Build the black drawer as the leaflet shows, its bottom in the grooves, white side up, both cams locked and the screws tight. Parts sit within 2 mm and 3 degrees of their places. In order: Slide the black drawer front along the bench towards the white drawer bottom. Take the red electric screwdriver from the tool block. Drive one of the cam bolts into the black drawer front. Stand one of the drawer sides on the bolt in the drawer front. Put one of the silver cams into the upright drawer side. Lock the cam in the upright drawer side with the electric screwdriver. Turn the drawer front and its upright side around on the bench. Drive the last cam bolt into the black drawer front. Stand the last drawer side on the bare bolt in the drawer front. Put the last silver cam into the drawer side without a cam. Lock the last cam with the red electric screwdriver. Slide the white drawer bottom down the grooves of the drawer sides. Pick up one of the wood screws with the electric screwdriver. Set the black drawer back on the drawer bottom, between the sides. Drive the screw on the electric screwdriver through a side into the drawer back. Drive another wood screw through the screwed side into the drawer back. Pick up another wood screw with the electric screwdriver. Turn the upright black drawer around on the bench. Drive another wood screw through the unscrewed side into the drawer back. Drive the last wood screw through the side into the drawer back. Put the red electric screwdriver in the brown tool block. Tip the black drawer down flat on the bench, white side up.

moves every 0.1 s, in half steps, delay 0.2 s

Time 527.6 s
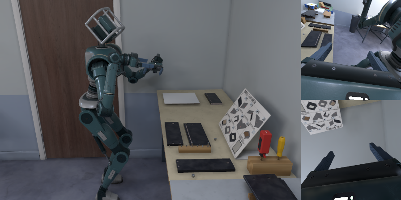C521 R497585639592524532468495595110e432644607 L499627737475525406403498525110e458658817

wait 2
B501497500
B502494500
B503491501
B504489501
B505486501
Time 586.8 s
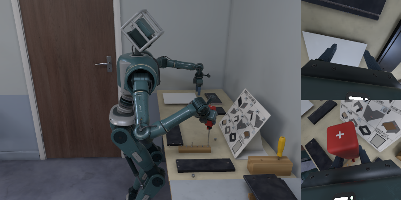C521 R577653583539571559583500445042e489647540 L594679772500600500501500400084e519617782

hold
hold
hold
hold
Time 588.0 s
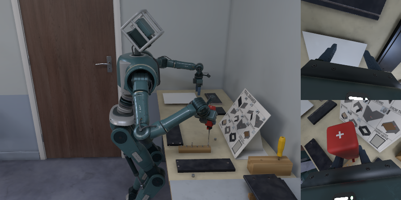C521 R578653583540570559583499445042e489647540 L594679772500600500501500400084e519617782

hold
hold
hold
hold
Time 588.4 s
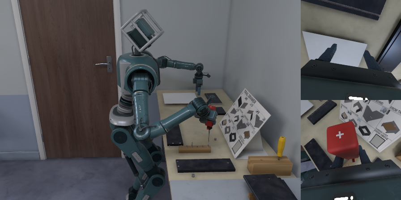C521 R578653583540571559583499445042e489647540 L594679772500600500501500400084e519617782

hold
R500500500
R498488501
R501478502
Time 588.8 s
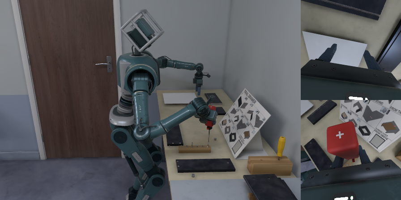C521 R578653582540571559583499444042e489647540 L594679772500600500501500400084e519617782

R501468502
R500460500
R500450500
R500442500e522480489
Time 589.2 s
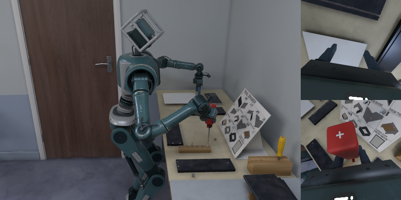C521 R578649583539571558583500445042e491644538 L594679772500600500501500400084e519617782

R498446501
R498462501
R500480500
R500492500
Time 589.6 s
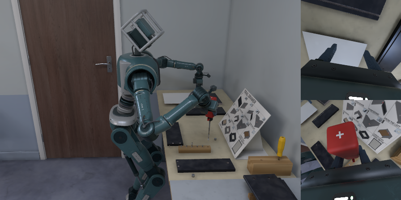C521 R578638583539571558583500444042e495640536 L594679772500600500501500400084e519617782

hold
hold
R507462527513492494500
R512428555524486485500
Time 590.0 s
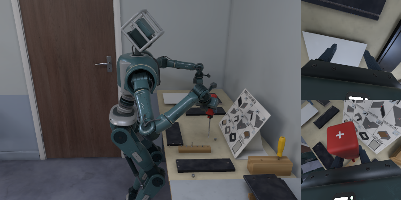C521 R578637583539571558583500444042e496639536 L594679772500600500501500400084e519617782

R514410568531484481500e551508520
R514412568532484483500e554512525
R513410564533484484500e558510527
R513406564533484484500e560508529
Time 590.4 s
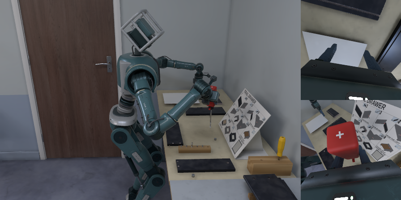C521 R580623594539557573588500453042e505640539 L594679772500600500501500400084e519617782

R509404562532486483500e560506533
R510402559533488484500
R509402555536488485500
R511400554536488485500
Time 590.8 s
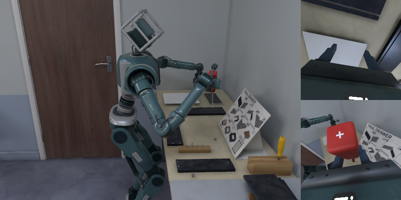C521 R583603608535533587593500463042e518641546 L594679772500600500501500400084e519617782

R510398552536490485500e562500549
R509398550535492487500e560498553
R509398547536494489500e557494553
R510396545537496491500e554490555
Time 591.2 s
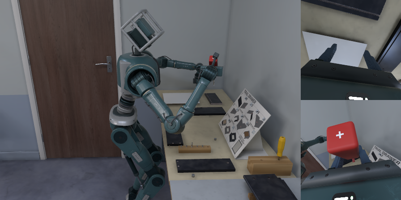C521 R585582619530506595595498470042e531641555 L594679772500600500501500400084e519617782

R511396544539496492500
R514396544539496492500
R517400545538498495500
R518402543539498500500e545478564
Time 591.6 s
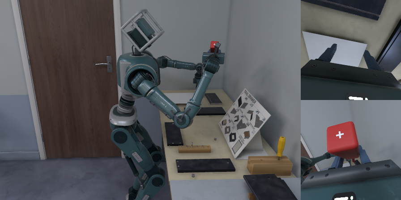C521 R588559629526478594596500473042e542638567 L594679772500600500501500400084e519617782

R522404545538500505500e543476568
R525412549535500507500
R520432545527502508500
R512454541520500508500e506454464
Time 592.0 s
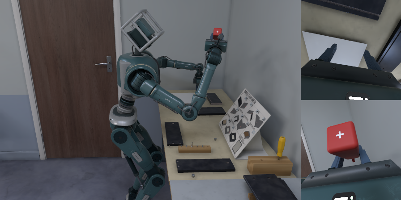C521 R592539639526453585597508475042e552632581 L594679772500600500501500400084e519617782

R511466536515500507500e489418388
R518472529512502511500e484396384
R521478534512502514500e486388417
R523484550509502516500
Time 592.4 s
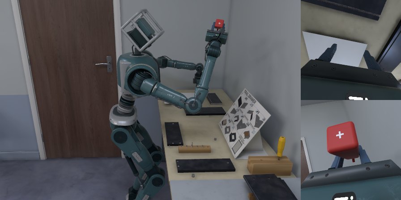C521 R595529648528443577596516477042e552617568 L594679772500600500501500400084e519617782

R525488556508504519500
R523492560507502520500e496394498
R523506577500502524500e503406522
R519526599495502528500e510418542
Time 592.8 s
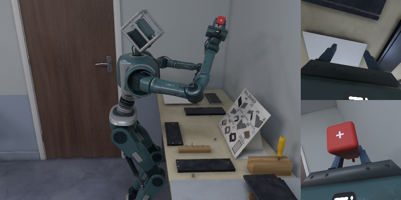C521 R600526659536441572593529477042e550594562 L594679772500600500501500400084e519617782

R512544607488502528500e510430549
R502556604481500525500e510446552
R492566599476498522500e506450550
R484574595474498518500e501450546
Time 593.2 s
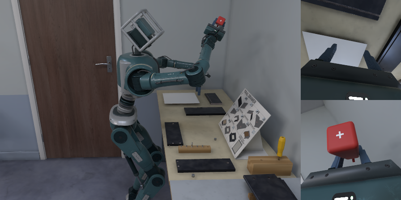C521 R603532679547453574586545474042e553579572 L594679772500600500501500400084e519617782

R476580588471498518500e495446545
R474586582470496516500e491444546
R471590574468496513500e486444546
R467596567466496511500e486448549
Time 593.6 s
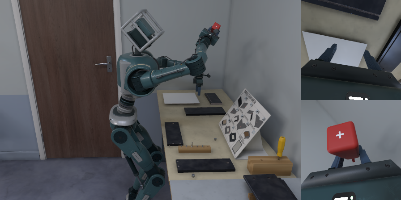C521 R600548698552475582579551466042e552568582 L594679772500600500501500400084e519617782

R464598560467496509500e484452550
R465594551469496507500e484460550
R478560531479496505500e498492528
Re517526503
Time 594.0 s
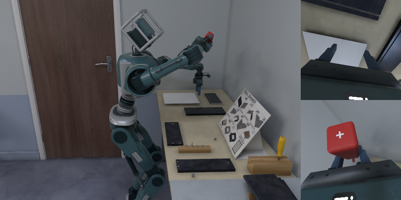C521 R593569712550499586576547456042e549559592 L594679772500600500501500400084e519617782

Re526548489
Re527556490
Re527562493
R502496499e527564496
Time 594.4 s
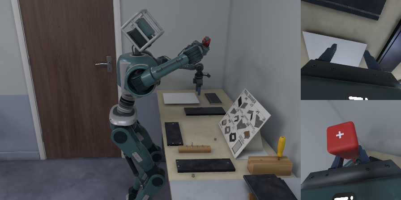C521 R591574714549506587576546454042e553567592 L594679772500600500501500400084e519617782

Re526570502
Re523574505
Re521580512
R500498500500500497500e517582517
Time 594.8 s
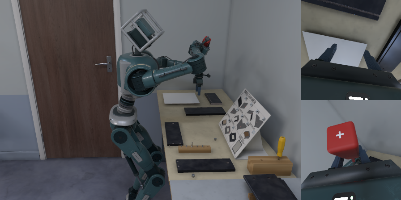C521 R591574714549506587576546454042e559581592 L594679772500600500501500400084e519617782

R502498499e513586525
Re509586530
R497508502497500500500e503580532 L500500497499504498486
R483546517484498502500e500546532 L502500482497516495500
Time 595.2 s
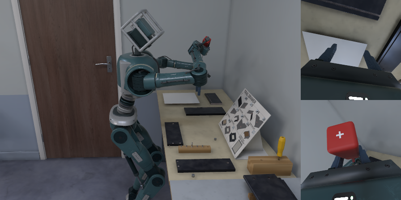C521 R591574714549506587576545454042e561599597 L594679772500600500501500400084e519617782

R469586532472496502500e500512524 L505500465493526493500
R460606533465494503500e500500517 L506500459491532491500
R458610527462494502500e500498517 L506500459490534490500
R461610520462494502500e500496517 L506500459490534490500
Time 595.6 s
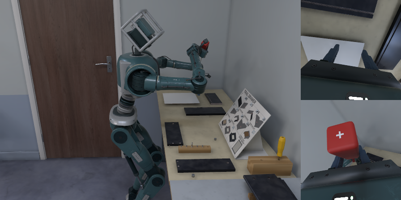C521 R587587718547518586577540449042e561605602 L595679767503600496488497401070e518617782

R463614517461492500500 L506500457490534490500
R465610510463492499500 L507500458490534490500
R465610503462494498500 L504500458490534490500
R465608495462494498500e499498523 L506500459491534491500
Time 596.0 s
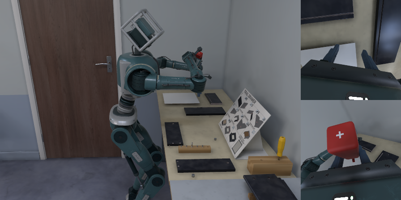C521 R579610722543542580579525444042e561605606 L596679759509599488463492408070e518618782

R467606491462494498500e498500521 L506498459491534491500
R469606490463492499500e497502527 L506498457490534490500
R471596491466494497500 L506498457490534490500
R483558493479496498500 L503504459490534493500
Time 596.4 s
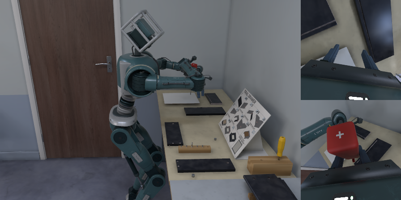C521 R572634721540563567582508443042e561605611 L597679750511597479440490421070e518619781

L506498459490534490500
R499498498 L503500459490534490500
L504500458490534490500
L504500458490534490500
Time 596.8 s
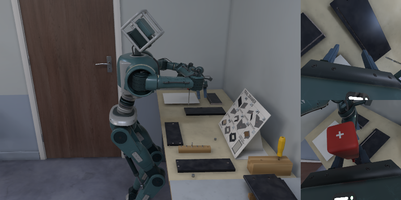C521 R569644720539570559583500445042e560606614 L598679741511595470421490439070e520622780

L503498459491532491500
L503498459491532491500
L503500459490534490500
L503500459490534490500
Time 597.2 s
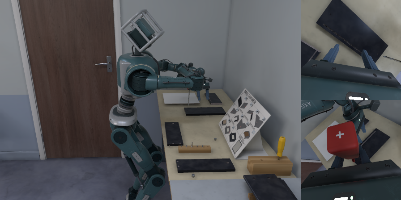C521 R569644720539570559583500445042e560606614 L599679732509592461408492461070e523624777

L501500460491534491500
L501500460491532491500
L503500463491530491500
L502500479494518495500
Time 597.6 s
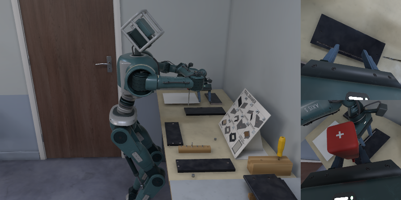C521 R569644720539570559583500445042e560606614 L599679723504588453401497486070e526626774

L500498493
L499500498500502500500
hold
L500500500
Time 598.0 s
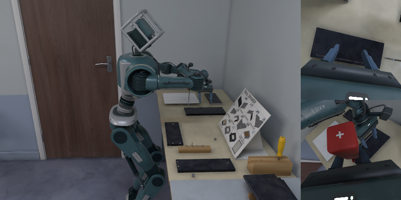C521 R569644720539570559583500445042e560606614 L600679719501586450400500497070e528627772

hold
R499502498 L498504501
R498518497 L498524501
R495532493 L497544502
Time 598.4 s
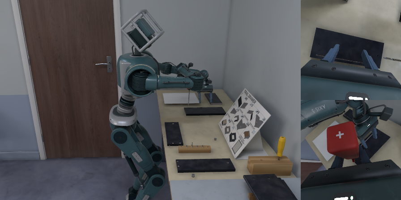C521 R569644720539570559583500445042e560606614 L600679719501587450400500498070e528627772

R497534495 L496552501500498500500
R498526497 L497544500
R497514500 L498536501
L500528500
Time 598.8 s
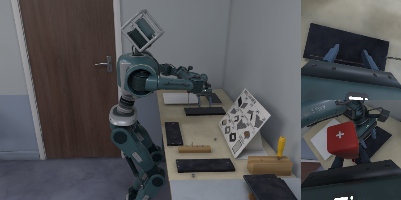C521 R568651719539570560583500445042e560610613 L599689720501587450400500497070e527631771

L500526500
L500522500
L498520501
L498522501
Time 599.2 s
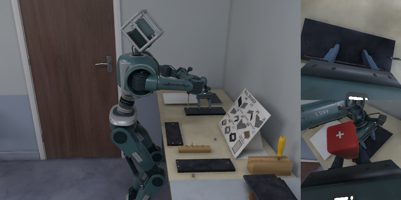C521 R568651719539570560583500445042e560611613 L599692720502586449400500497070e527632770

R503500500
hold
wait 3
R504500499
R506500501
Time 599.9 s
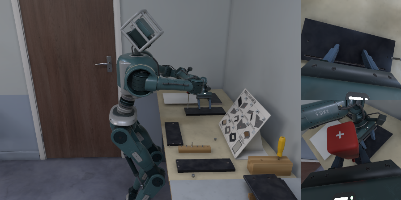C521 R568651719539570560584500445042e560611613 L599692720502586449400500497070e527632770

hold
hold
R503500500
R502508499
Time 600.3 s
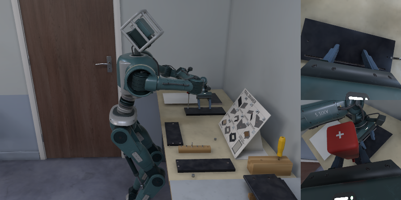C521 R568651719539570559583500445042e560611613 L599692720502586449400500497070e527632770

R500516500
R500516500
R503512500
R503510500
R503510500
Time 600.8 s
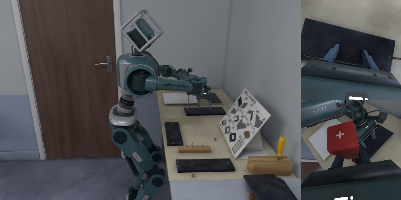C521 R568654719539570560584500445042e560613613 L599692720502586449400500497070e527632770

hold
R502504499
hold
hold
